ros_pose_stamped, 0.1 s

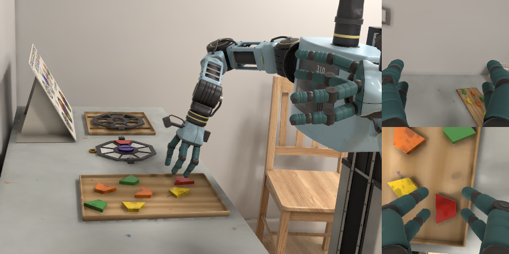R 392 -204 53, 32 2 -95, 8 -100 0, 45, tips 19 -31 131, 19 31 131, -19 32 131, -19 -31 131. L 371 425 427, 89 -46 -7, -41 -85 34, 112, tips 19 66 131, 19 -66 131, -19 -66 131, -19 66 131. Base. Camera 748 1158 585, -26 -92 -28, -97 25 7
right_pose: {position: {x: 0.3916, y: -0.2037, z: 0.0525}, orientation: {x: -0.986, y: -0.038, z: -0.160, w: 0.006}}
right_gripper: {position: 0.0454}
right_thumb: {thumb_x: 0.0185, thumb_y: -0.0308, thumb_z: 0.1312}
right_index: {index_x: 0.0186, index_y: 0.0308, index_z: 0.1313}
right_middle: {middle_x: -0.0186, middle_y: 0.0317, middle_z: 0.1314}
right_ring: {ring_x: -0.0186, ring_y: -0.0313, ring_z: 0.1313}
left_pose: {position: {x: 0.3710, y: 0.4249, z: 0.4266}, orientation: {x: 0.731, y: -0.045, z: 0.624, w: 0.273}}
left_gripper: {position: 0.1117}
left_thumb: {thumb_x: 0.0186, thumb_y: 0.0661, thumb_z: 0.1310}
left_index: {index_x: 0.0186, index_y: -0.0661, index_z: 0.1310}
left_middle: {middle_x: -0.0186, middle_y: -0.0661, middle_z: 0.1310}
left_ring: {ring_x: -0.0186, ring_y: 0.0662, ring_z: 0.1310}
base: {forward: 0.0000, left: 0.0000, turn_left: 0.000}

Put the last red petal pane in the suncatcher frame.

right_pose: {position: {x: 0.3913, y: -0.2024, z: 0.0511}, orientation: {x: -0.986, y: -0.039, z: -0.159, w: 0.008}}
right_gripper: {position: 0.0455}
right_thumb: {thumb_x: 0.0185, thumb_y: -0.0306, thumb_z: 0.1312}
right_index: {index_x: 0.0186, index_y: 0.0312, index_z: 0.1313}
right_middle: {middle_x: -0.0186, middle_y: 0.0314, middle_z: 0.1313}
right_ring: {ring_x: -0.0186, ring_y: -0.0316, ring_z: 0.1313}
left_pose: {position: {x: 0.3710, y: 0.4248, z: 0.4266}, orientation: {x: 0.730, y: -0.046, z: 0.625, w: 0.273}}
base: {forward: 0.0000, left: -0.0001, turn_left: 0.000}
